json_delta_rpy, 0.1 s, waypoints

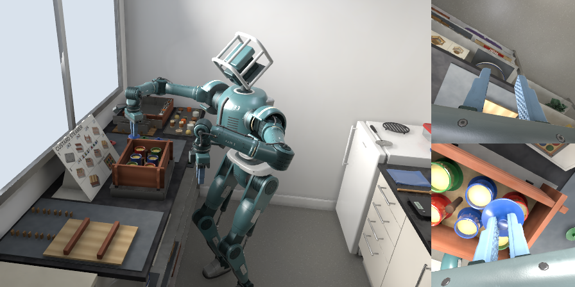R 484 -274 1044, 0 -1 -100, 5 -100 1, 13. L 448 302 1087, 0 0 -100, 37 93 0, 34. Base. Camera 1108 1330 1838, -52 -73 -44, -83 55 6

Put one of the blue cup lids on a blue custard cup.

{"right": {"position": {"x": 9.9, "y": 38.0, "z": -9.0}, "rotation": {"roll": 0.0, "pitch": -0.2, "yaw": 0.1}, "grip": 0.00}, "left": {"position": {"x": 0.3, "y": -0.3, "z": -0.7}, "rotation": {"roll": 0.2, "pitch": 0.1, "yaw": 0.1}}, "base": {"forward": 0.6, "left": 0.4, "turn_left": 0.0}}
